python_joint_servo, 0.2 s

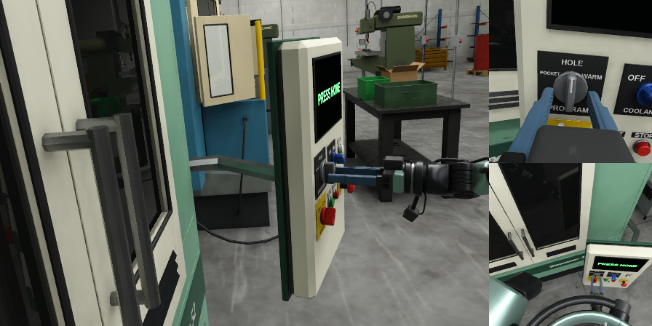R joints 104 36 -105 76 -26 39 57, 535 -147 1015, 92 39 0, 39 -92 -1, 42. Torso joints 770. Camera 35 562 1302, 72 -64 -28, -68 -73 -8
arm.servo_j([1.820, 0.631, -1.829, 1.319, -0.450, 0.681, 0.999])
arm.gripper.move(0.042)
torso.move(0.770)

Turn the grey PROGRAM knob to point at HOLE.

arm.servo_j([1.925, 0.652, -1.894, 1.358, -0.455, 0.715, 0.996])
arm.gripper.move(0.080)
